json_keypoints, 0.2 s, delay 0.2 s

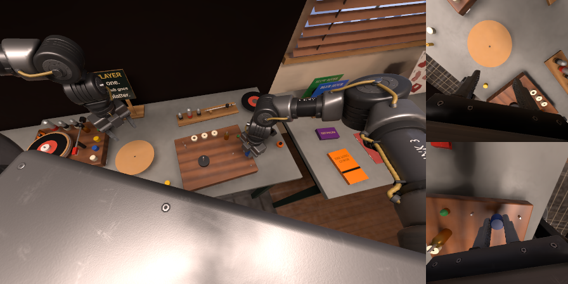R 459 -66 91, 0 0 -100, -66 -75 0, 24. L 347 432 252, -1 0 -100, 90 -44 -1, 68. Base. Camera 114 18 753, 47 12 -87, 25 -97 0
{"right": {"points": [459.6, -65.4, 211.2, 473.9, -48.9, 91.1, 444.4, -82.2, 91.2]}, "left": {"points": [348.1, 431.4, 371.8, 387.1, 412.4, 251.6, 307.8, 451.0, 252.1]}, "base": [0.0, 0.0, 0.000]}

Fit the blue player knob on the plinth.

{"right": {"points": [460.4, -65.2, 206.3, 466.7, -57.7, 86.3, 453.5, -72.7, 86.4]}, "left": {"points": [348.2, 430.0, 372.4, 387.3, 411.1, 252.2, 307.9, 449.7, 252.7]}}
